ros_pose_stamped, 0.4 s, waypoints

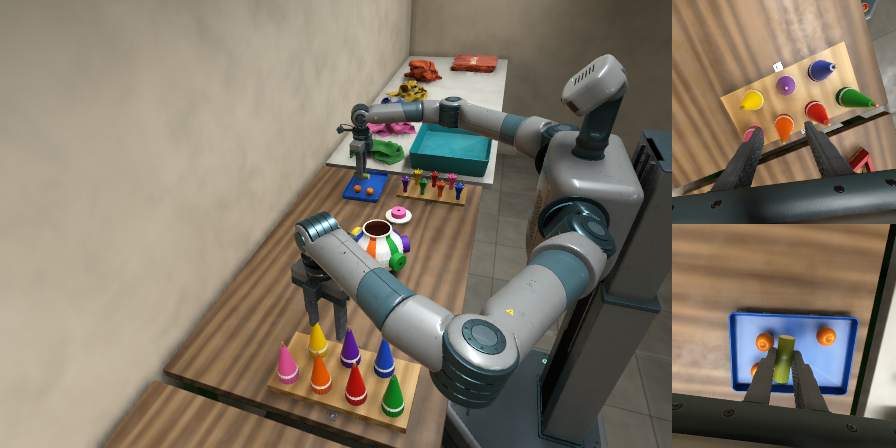R 745 -435 71, 0 0 -100, -8 -100 0, 23. L 546 461 207, 0 0 -100, -96 26 0, 62. Base. Camera 285 1012 930, 31 -75 -59, -94 -34 -5
right_pose: {position: {x: 0.7449, y: -0.4347, z: 0.0709}, orientation: {x: 0.999, y: -0.040, z: 0.001, w: 0.000}}
right_gripper: {position: 0.0231}
left_pose: {position: {x: 0.5464, y: 0.4611, z: 0.2068}, orientation: {x: 0.606, y: -0.795, z: 0.001, w: 0.002}}
left_gripper: {position: 0.0620}
base: {forward: 0.0000, left: 0.0000, turn_left: 0.000}

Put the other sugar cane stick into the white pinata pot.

right_pose: {position: {x: 0.6810, y: -0.2844, z: 0.1323}, orientation: {x: 0.999, y: -0.040, z: -0.001, w: 0.000}}
right_gripper: {position: 0.0212}
left_pose: {position: {x: 0.5464, y: 0.4613, z: 0.2066}, orientation: {x: 0.606, y: -0.795, z: 0.001, w: 0.002}}
base: {forward: 0.0000, left: 0.0001, turn_left: 0.000}
